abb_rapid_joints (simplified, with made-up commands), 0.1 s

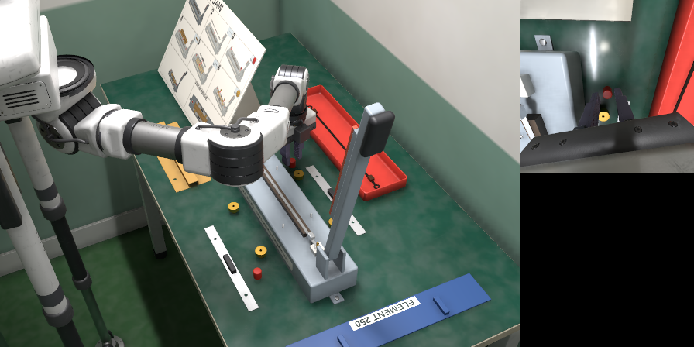R joints 46 97 -102 110 -88 76 129, 707 60 31, 0 0 -100, 92 40 0, 27. Torso joints 574. Base. Camera 359 -1028 1055, 17 71 -69, 96 -27 -3
MoveAbsJ [46.1,96.9,-102.4,109.6,-87.6,75.8,128.8], v10, fine, tool0;
g_MoveTo 27.0;
Set_torso [573.9];
Set_base [0.0,0.0,0.0];

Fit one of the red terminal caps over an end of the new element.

MoveAbsJ [46.0,96.2,-103.3,109.5,-88.5,75.1,129.0], v80, fine, tool0;
